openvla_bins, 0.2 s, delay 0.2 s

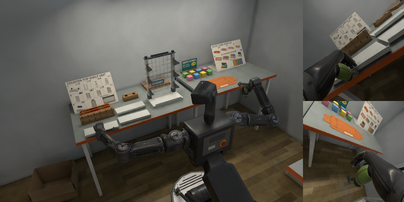R 779 -48 1712, 9 80 60, 10 -61 79, 42, tips 15 18 124, 24 75 125, 6 75 125, -10 40 66, -21 39 59. L -386 238 1609, -10 52 85, 35 81 -46, 7, tips 15 -35 124, 21 -58 125, 4 -57 126, -12 -58 122, -28 -59 109. Base. Camera 1798, -7 -84 -53

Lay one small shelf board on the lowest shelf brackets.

128 128 128 128 128 128 112 128 128 128 128 128 128 128 128 128 128 128 128 128 128 128 128 128 128 128 128 128 0 128 128 128 128 128 127 128 127 128 128 127 128 129 130 128 128 128 128
